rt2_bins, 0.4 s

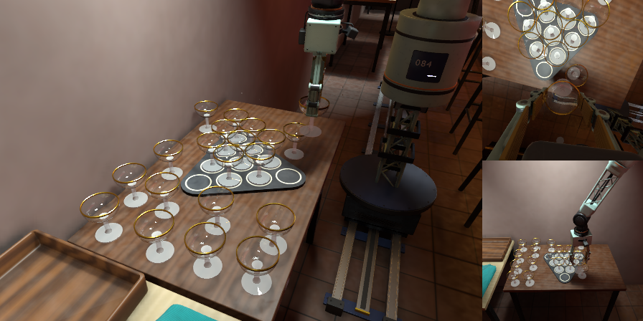R 696 -325 229, -3 0 -100, -99 -13 3, 85. Base. Camera 1615 -165 647, -75 -33 -57, -40 92 0

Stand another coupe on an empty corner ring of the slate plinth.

0 189 125 94 128 129 121 146 128 128 128
